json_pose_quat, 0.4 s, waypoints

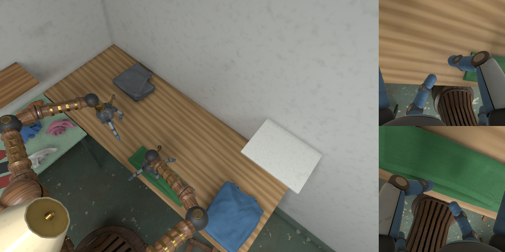R 630 109 921, 5 10 -99, -39 -92 -11, 51, tips 0 -35 179, 146 0 158, 0 36 179, -146 0 158. L 686 512 1003, 27 -16 -95, 81 -49 31, 41, tips 0 30 179, 146 0 157, 0 -30 179, -146 0 157. Base. Camera 295 -377 2520, 40 29 -87, 66 -75 6
{"right": {"position": [0.630, 0.109, 0.921], "rotation": [0.054, -0.979, 0.197, -0.013], "gripper": 0.051, "thumb": [0.000, -0.035, 0.179], "index": [0.146, 0.000, 0.158], "middle": [0.000, 0.036, 0.179], "ring": [-0.146, 0.000, 0.158]}, "left": {"position": [0.686, 0.512, 1.003], "rotation": [0.139, 0.860, 0.485, 0.078], "gripper": 0.041, "thumb": [0.000, 0.030, 0.179], "index": [0.146, 0.000, 0.157], "middle": [0.000, -0.030, 0.179], "ring": [-0.146, 0.000, 0.157]}, "base": [0.000, 0.000, 0.000]}

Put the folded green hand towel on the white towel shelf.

{"right": {"position": [0.651, 0.253, 0.888], "rotation": [-0.019, -0.999, 0.039, -0.005], "index": [0.145, 0.000, 0.158], "ring": [-0.146, 0.000, 0.157]}, "left": {"position": [0.717, 0.590, 1.033], "rotation": [0.152, 0.887, 0.430, 0.077], "index": [0.146, 0.000, 0.158]}}
